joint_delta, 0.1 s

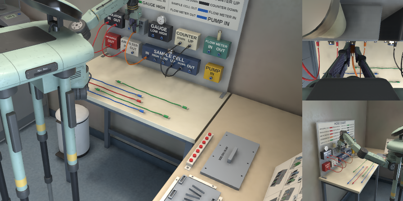R joints -57 113 71 61 -96 -102 -25, 820 242 271, 28 7 -96, 27 -96 1, 11. Torso joints 617. Base. Camera -470 -1131 984, 62 57 -54, 71 -70 8

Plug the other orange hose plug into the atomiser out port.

R504501502494499493503510 B500500500
